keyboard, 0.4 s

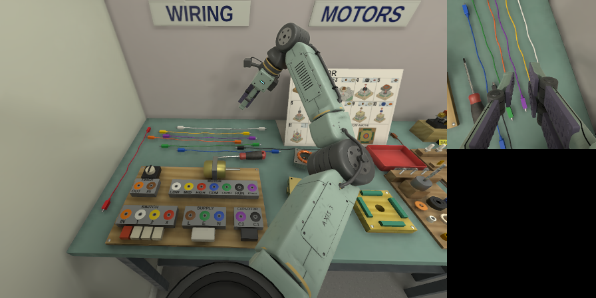R 79 333 605, -46 87 16, 32 0 95, 19. Base. Camera 504, 0 69 73, 100 0 0

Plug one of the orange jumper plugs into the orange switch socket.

> a10 f47 s6 k6 q6 l25
